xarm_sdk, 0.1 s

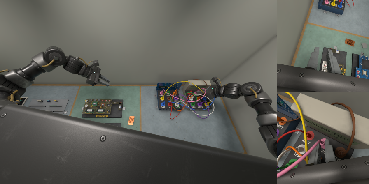R 594 -370 80, 37 45 -82, 78 -63 0, 11. L 450 287 214, 13 -63 -77, -98 -20 0, 21. Base. Head 12 60. Camera 115 13 759, 49 10 -87, 20 -98 0
right.set_servo_cartesian([593.5, -369.6, 80.1, 179.7, -35.3, 51.2])
right.set_gripper_position(87)
left.set_servo_cartesian([450.0, 287.3, 213.7, 179.8, -40.0, -78.1])
left.set_gripper_position(160)
base.move(0.0, 0.0, 0.0)
head.move(11.6, 60.2)

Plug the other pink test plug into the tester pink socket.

right.set_servo_cartesian([593.7, -369.5, 65.4, 179.7, -35.3, 51.2])
right.set_gripper_position(3)
left.set_servo_cartesian([450.0, 287.6, 213.6, 179.9, -40.1, -78.0])
left.set_gripper_position(164)
